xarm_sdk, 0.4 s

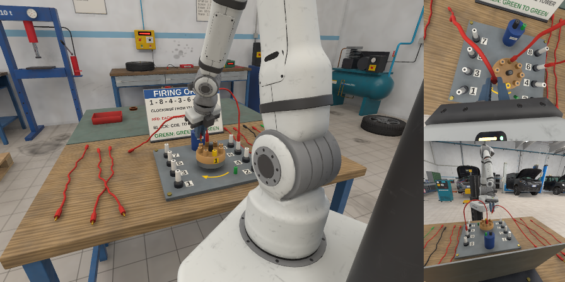R 446 -205 184, 38 -27 -89, -29 -94 16, 13. Base. Camera -31 344 475, 56 -72 -40, -79 -61 0
arm.set_servo_cartesian([445.6, -204.6, 183.8, 169.7, -25.9, -12.7])
arm.set_gripper_position(97)
base.move(0.0, 0.0, 0.0)

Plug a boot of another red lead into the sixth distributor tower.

arm.set_servo_cartesian([447.2, -218.8, 183.7, 170.9, -28.0, -12.2])
arm.set_gripper_position(3)
base.move(-0.1, 0.0, 0.0)
